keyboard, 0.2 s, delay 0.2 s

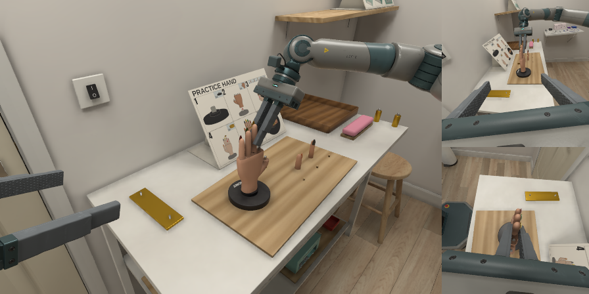R 84 351 630, -45 82 -34, -60 0 80, 16. L -210 244 289, 51 36 78, 84 0 -55, 128. Base. Camera 555, -1 51 86, 100 3 0

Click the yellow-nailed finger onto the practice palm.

R> f6 s1 x16
